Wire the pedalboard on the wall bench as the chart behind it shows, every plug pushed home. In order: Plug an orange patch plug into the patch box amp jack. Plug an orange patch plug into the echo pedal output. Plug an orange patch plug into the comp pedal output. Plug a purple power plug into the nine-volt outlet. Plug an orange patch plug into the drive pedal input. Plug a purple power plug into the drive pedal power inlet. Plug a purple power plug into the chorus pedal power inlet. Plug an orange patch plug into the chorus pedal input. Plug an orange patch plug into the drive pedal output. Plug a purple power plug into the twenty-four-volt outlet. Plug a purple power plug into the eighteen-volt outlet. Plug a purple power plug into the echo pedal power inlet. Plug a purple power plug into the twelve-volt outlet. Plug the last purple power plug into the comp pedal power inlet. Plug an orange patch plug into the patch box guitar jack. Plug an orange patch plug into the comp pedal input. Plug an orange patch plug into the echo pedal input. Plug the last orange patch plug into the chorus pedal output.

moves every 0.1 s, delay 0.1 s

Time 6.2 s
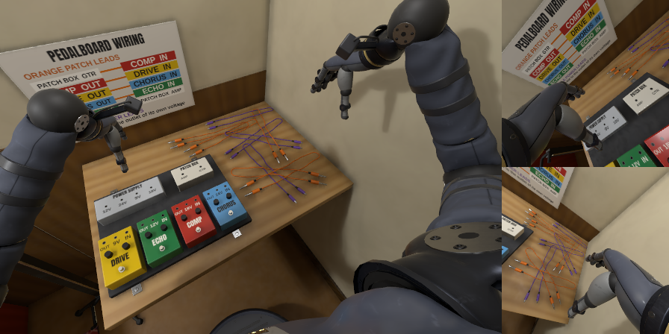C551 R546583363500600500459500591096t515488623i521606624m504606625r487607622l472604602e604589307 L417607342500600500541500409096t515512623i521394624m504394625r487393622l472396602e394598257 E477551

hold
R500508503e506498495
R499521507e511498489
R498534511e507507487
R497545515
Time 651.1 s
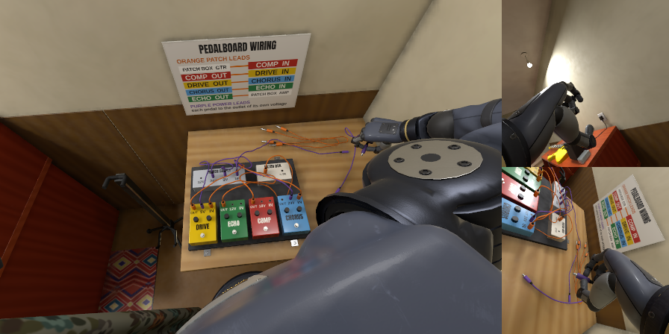C558 R588644351509596525410497543000t520536606i520556608m507545562r489543556l478542551e620534287 L373580280448550569530586460034t515487610i515420610m507457574r490460566l479461560e390590158 E464558

hold
R487500497503498499500
R472500495506495498500
R459499493509492497500
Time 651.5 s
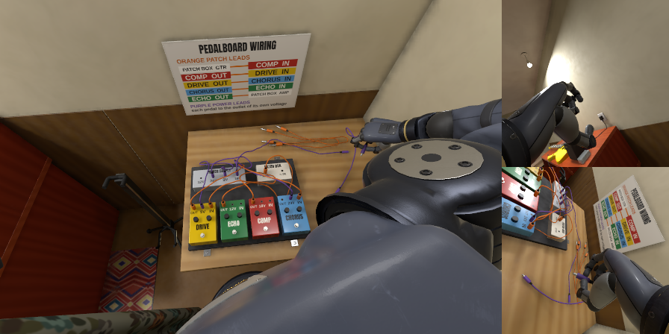C558 R586644351509596526409497542000t520536606i520556608m507545562r489543556l478542551e620535286 L373580280448550569530586460034t515487610i515420610m507457574r490460566l479461560e390590158 E464558

R452498491511491496500
R449498491511490496500
R449499491511490496500
R450501490511490497500
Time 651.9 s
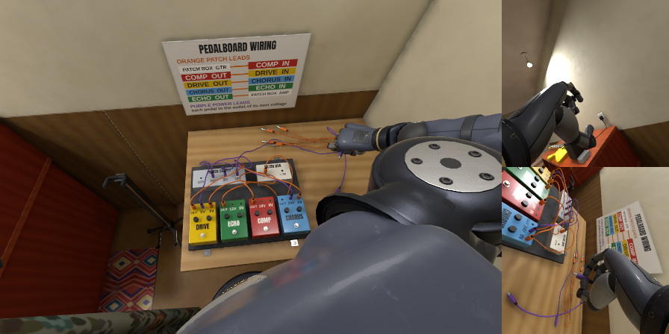C558 R567644348510590542404497529000t520536606i520556608m507545562r489543556l478542551e623544282 L373580280448550569530586460034t515487610i515420610m507457574r490460566l479461560e390590158 E464558

R452501490511490498500t501509495i500490494
R463501492509492498500t501511493i501488492
R474501494506495499500t502513492i502487491
R480502495504496500500t501513493i502488493e498512507
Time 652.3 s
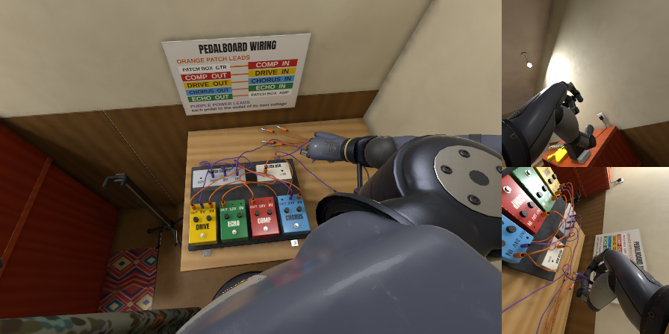C558 R547644344507582557401497515000t520536606i519555608m507545562r489543556l478542551e623558281 L373580280448550569530586460034t515487610i515420610m507457574r490460566l479461560e390590158 E464558

R482502495504496499500t500508496i501492496l500500499e495505517
R482503496505496499500e492490536
R473504494506495500500i500491495e481484561
R462505490508492500500t501509495e468489576
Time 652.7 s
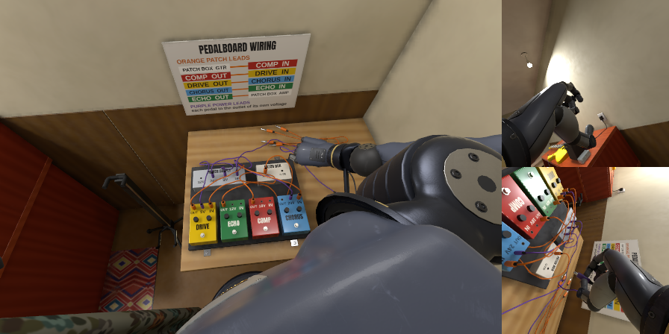C558 R538645343504578563400498509000t520536606i519555608m507545562r489543556l478542550e621560290 L373580280448550569530587460034t515487610i515420610m507457574r490460566l479461560e390590158 E464558

R455507488510491500500t501511494i503489493l501500501
R452508486511491501500t501513493i503487492e445514572
R452508485512490501500t501515491i503486490e444526557
R452510482512490500500t501517490i504484489e448537540
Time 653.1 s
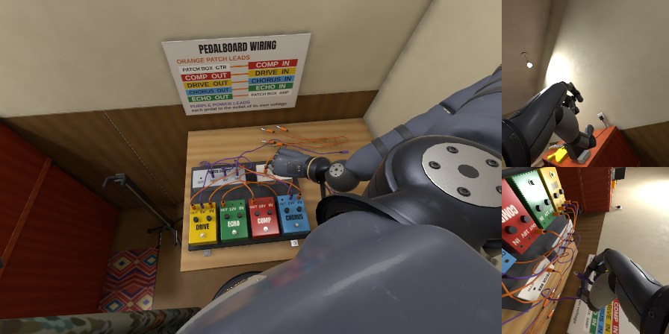C558 R520647338495568573400497496000t520536606i519555608m507545562r489543556l478542551e603559322 L373580280448550569530586460034t515487610i515420610m507457574r490460566l479461560e390590157 E464558

R453511482512490500500t501513493i503488492e456543524
R454513481512490501500t500508496i502492495m500500499r500500499l500500499e462546512
R457518482512490501500t500507496e466547503
R461525482511490502500t500510495i502490494m499500500e466545498
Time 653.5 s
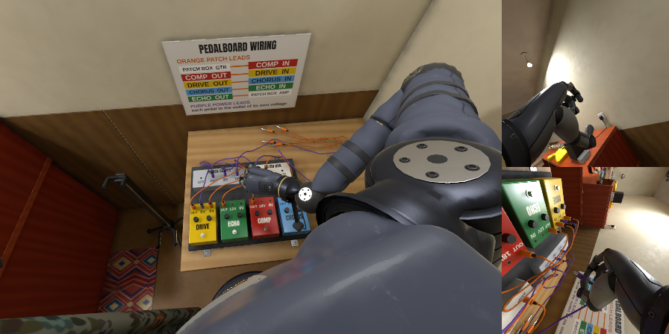C558 R499652330483554583402498481000t520536606i519555608m507545562r489543556l478542551e582577334 L373580280448550569530586460034t515487610i515420610m507457574r490460566l479461560e390590158 E464558

R467533484511491502500t500512494i501488492m500500501e465541497
R474540487510492502500t501514492i502486490l500500501e466537494
R484539491507493502500i502487491e474529492
R494532495504495502500i502486490e484519493
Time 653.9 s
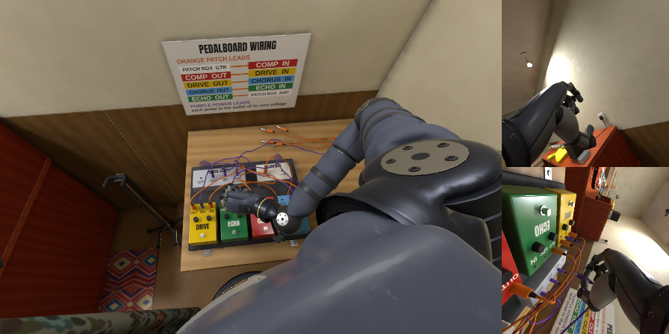C558 R483665323470539587405500468000t520536606i520555608m507545562r490543555l478542550e567596332 L373580280448550569530586460034t515487610i515420610m507457574r490460566l479461560e390590158 E464558

R500522499t501516491i503485489l501500500
Rt501515491
R501502500t501513493i502487491
Rt501508496i502491495m500500499
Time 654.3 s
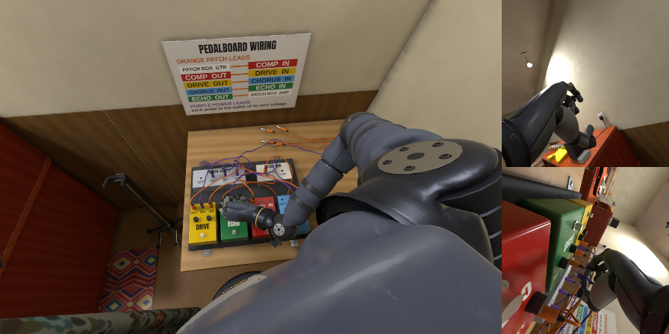C558 R482675322466535587407499464000t519536606i519555608m507545562r490543555l478542550e562602330 L373580280448550569530586460034t515487610i515420610m507457574r490460566l479461560e390590158 E464558

Ri501492495
Rt500508496
Rm500500501
R501499501
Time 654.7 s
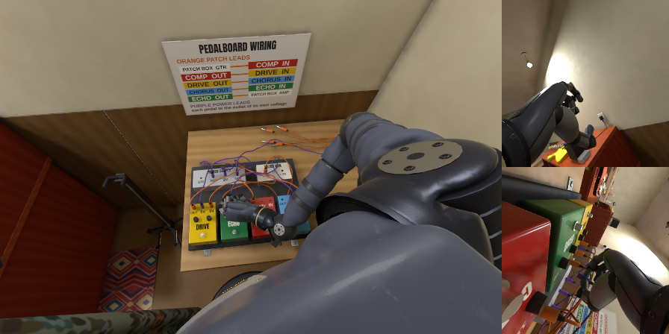C558 R482675322466535587407499464000t520536606i519555608m507545562r490543555l478542550e563602330 L373580280448550569530586460034t515487610i515420610m507457574r490460566l479461560e390590158 E464558

hold
hold
hold
R498507503
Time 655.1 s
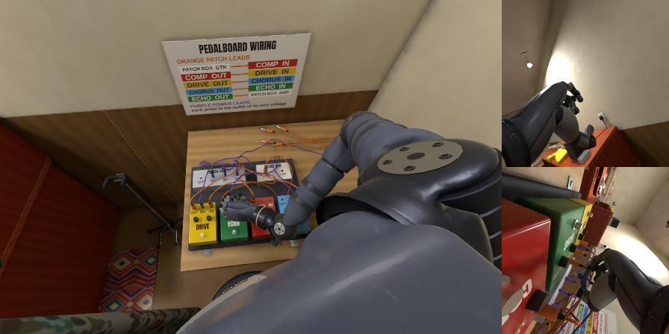C558 R482675322466535587407499464000t519536606i519555608m507545563r490543555l478542550e563601330 L373580280448550569530586460034t515487610i515420610m507457574r490460566l479461560e390590158 E464558

R497513505
R498512504t499509496i502490495r500500501
R499509502t499511494i502489493
R500511502t500514493i503487492
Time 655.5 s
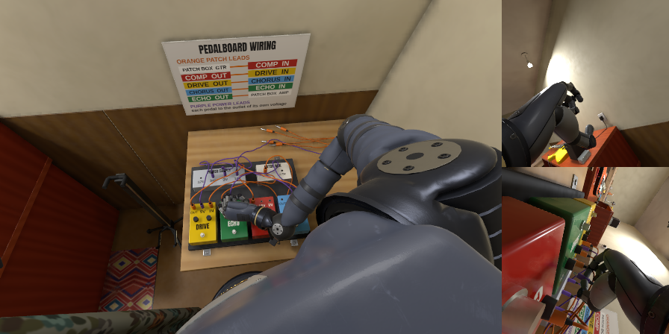C558 R481678324465535587407498464000t519536606i519555608m507545563r490543556l478542550e561603330 L373580280448550569530587460034t515487610i515420610m507457574r490460566l479461560e390590158 E464558

R498508505501500499500t501516491i503485490
R500507504t502518489i501484489
R500504503t502520488i504482488
R501503502t502521487i504482487
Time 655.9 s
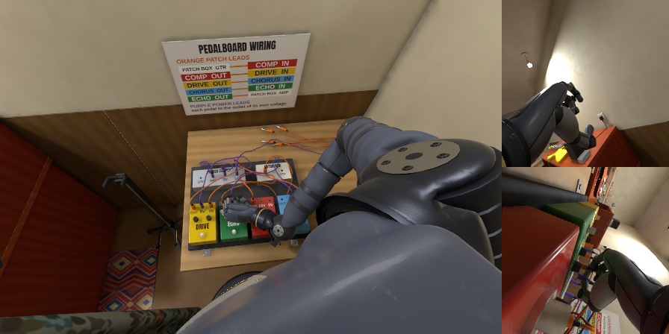C558 R481680323464535587407498463000t518536606i519555608m507545563r490543556l478542551e561604329 L373580280448550569530587460034t515487610i515420610m507457574r490460566l479461560e390590158 E464558

R501504501
R501504499t502520487
R501504498
R500504499
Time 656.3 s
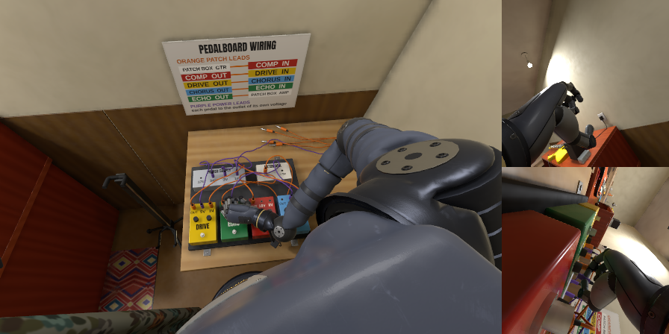C558 R482681322465535587407499463000t518536606i519555608m507545563r490543556l478542551e561604329 L373580280448550569530587460034t515487610i515420610m507457574r490460566l479461560e390590158 E464558

hold
hold
R499498500
R499493500
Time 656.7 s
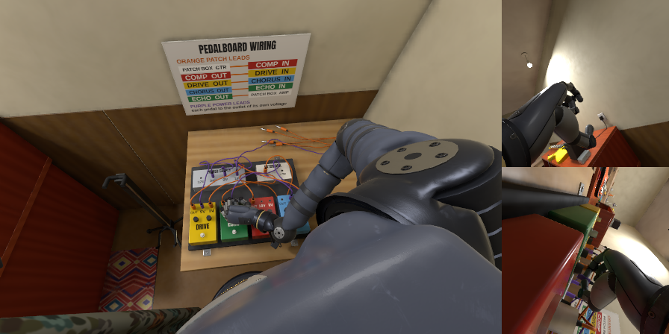C558 R482681322465535587407499463000t518536606i519555608m507545563r490543556l478542551e561605328 L373580280448550569530587460034t515487610i515420610m507457574r490460566l479461560e390590158 E464558

R499488501t502518489i504482487e501493505
R500487501t501513492i503486490m500500499r500501499
R501492500t500509495i502490493
Ri502490494
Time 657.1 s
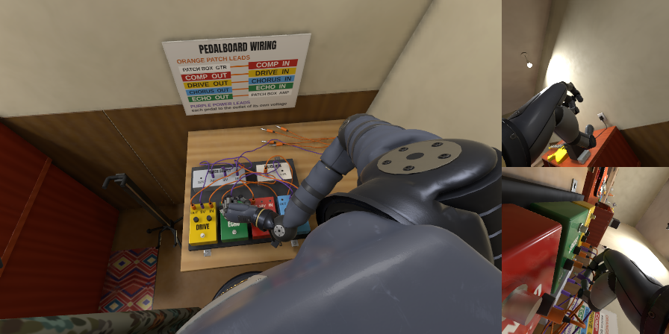C558 R482677322465535587407499463000t518536606i519555608m507545562r490544556l478542551e562603330 L373580280448550569530587460034t515487610i515420610m507457574r490460566l479461560e390590158 E464558

R500499500
hold
R500500500
hold
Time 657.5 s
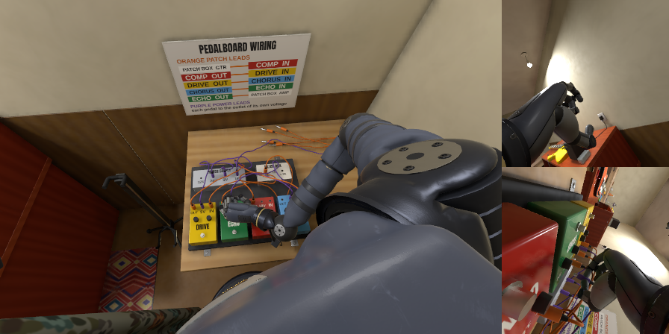C558 R482676322465535587407499463000t518536606i519555608m507545562r490544555l478542550e562602330 L373580280448550569530586460034t515487610i515420610m507457574r490460566l479461560e390590158 E464558

hold
hold
hold
hold
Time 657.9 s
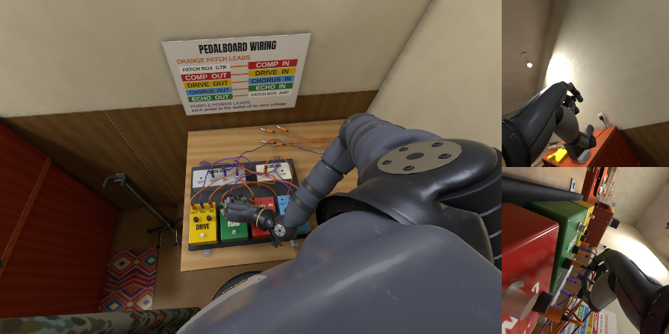C558 R482676322465535587407499463000t518536606i519555608m507545562r490544555l478542550e562602330 L373580280448550569530586460034t515487610i515420610m507457574r490460566l479461560e390590158 E464558

hold
R497505503
R495510506
R496509505
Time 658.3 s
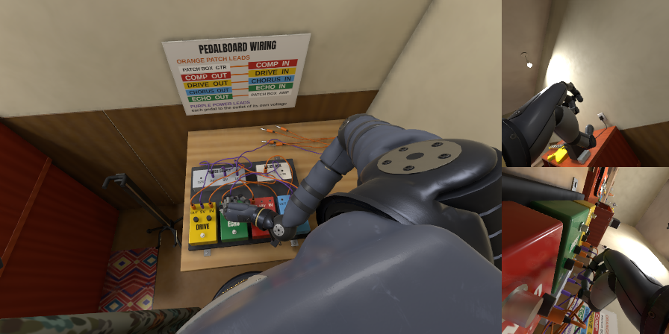C558 R481678323465535587407499463000t518536606i519555608m507545562r490544555l478542550e562603330 L373580280448550569530587460034t515487610i515420610m507457574r490460566l479461560e390590158 E464558

R498509503t501511495i502490494m500500501r500499500
R497507504t501514493i502488492
R498505504t502516492i503486491
R499507503t502518489i503485489
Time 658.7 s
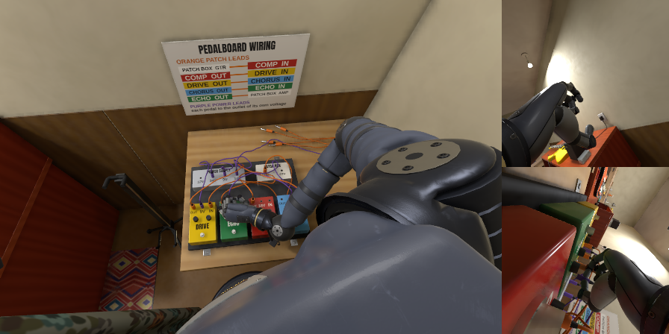C558 R481680323464534587407498463000t518535606i520554608m507545563r490543556l478542551e560604330 L373580280448550569530587460034t515487610i515420610m507457574r490460566l479461560e390590158 E464558

R500507503t502520488i503483488
R500504503t502521487i504481486
R501504502
R502505501
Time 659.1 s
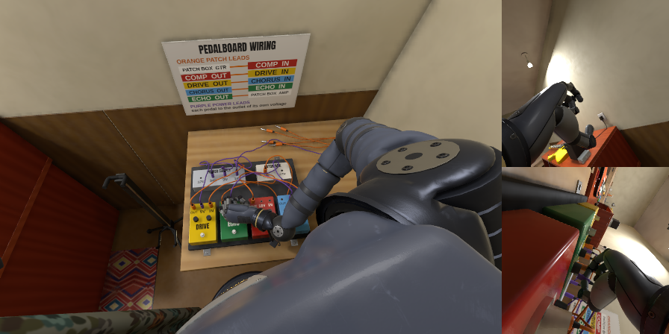C558 R481680323464535587407498463000t518536606i519554608m507545563r490543556l478542551e561604329 L373580280448550569530587460034t515487610i515420610m507457574r490460566l479461560e390590158 E464558

R502505500
R502505500
R501502501
hold
R500502501
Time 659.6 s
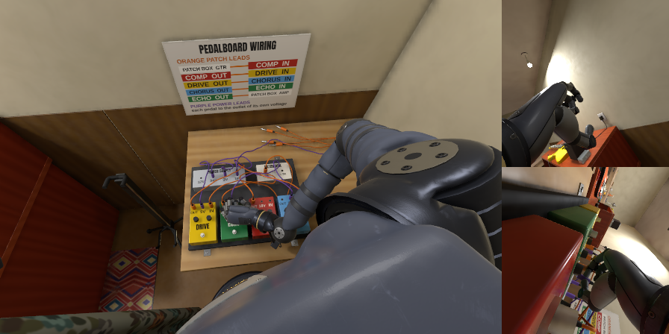C558 R482681322465535587407499463000t518536606i519555609m507545563r490543556l478542551e561605328 L373580280448550569530587460034t515487610i515420610m507457574r490460566l479461560e390590158 E464558

hold
R500503501
hold
hold
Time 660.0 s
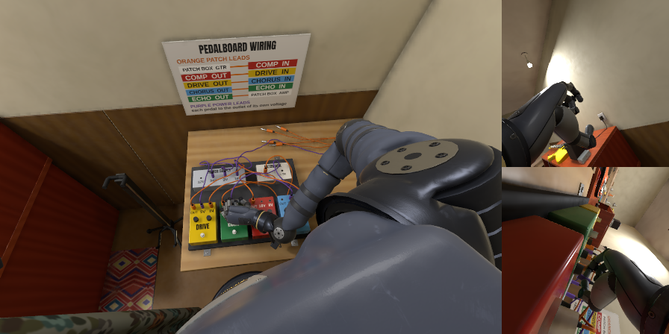C558 R482681322465534587407499463000t517536606i519555609m507545563r490543556l478542551e561605328 L373580280448550569530587460034t515487610i515420610m507457574r490460566l479461560e390590158 E464558

hold
hold
R501498501
R501494501
R500489501t502518489i504482486
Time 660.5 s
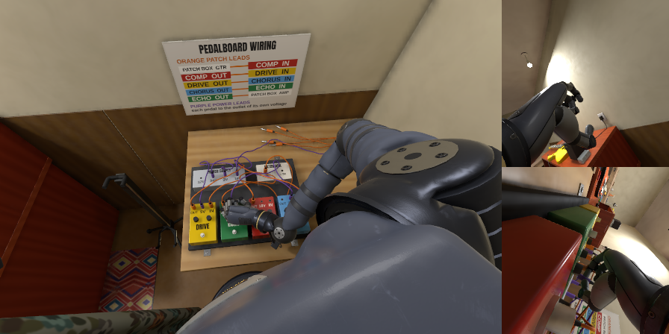C558 R482680322465535587407499463000t517536606i519555609m507545563r490543556l478542551e562604328 L373580280448550569530586460034t515487610i515420610m507457574r490460566l479461560e390590158 E464558

R500487500t501514492i503485489m500500499r500501499
R500492499t500509495i502489493e500495504
hold
hold
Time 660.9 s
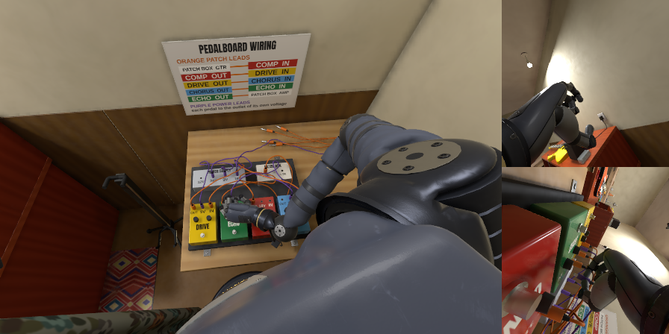C558 R482677322465535587407499463000t517536607i519555609m507545562r490544555l478542550e563603330 L373580280448550569530587460034t515487610i515420610m507457574r490460566l479461560e390590158 E464558

hold
hold
R500499500
hold
hold
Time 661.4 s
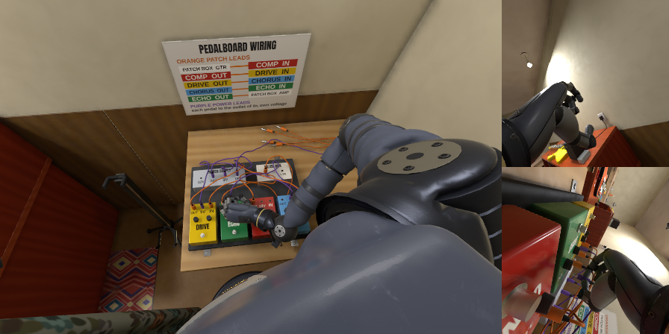C558 R482677322465535587407499463000t517536606i519555608m507545562r490544555l478542550e562602330 L373580280448550569530587460034t515487610i515420610m507457574r490460566l479461560e390590158 E464558

hold
hold
hold
R496505502
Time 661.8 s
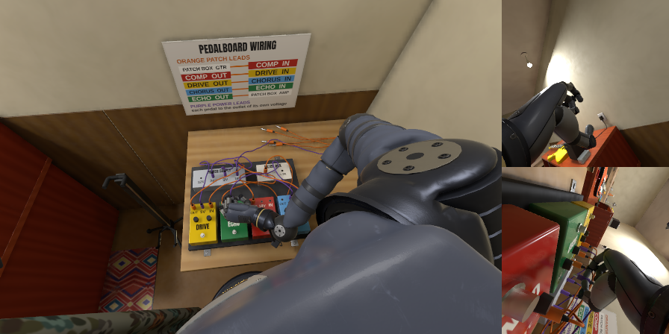C558 R482677322465535587407499463000t517536606i519554608m507545562r490544555l478542550e562602330 L373580280448550569530586460034t515487610i515420610m507457574r490460566l479461560e390590158 E464558

R493509504
R494508503
R497507503t502512494m500500501r500500501
R498506504t502514492i502488492
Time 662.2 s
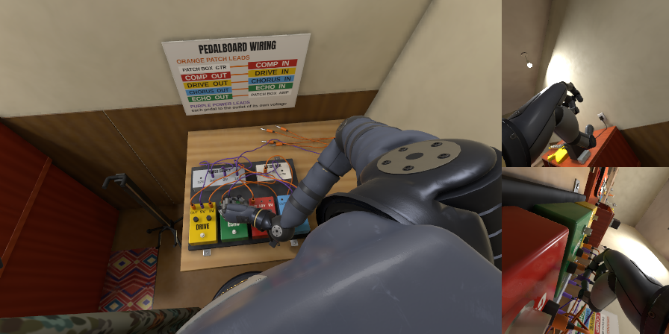C558 R480679322465535587407499463000t517535606i519554608m507545562r490544555l478542550e560604329 L373580280448550569530587460034t515487610i515420610m507457574r490460566l479461560e390590158 E464558

R499505504t502516491i503486491
R500505503t502518489i503484489
R502505502t503520488i503483488
R502504502t503522487i504481486
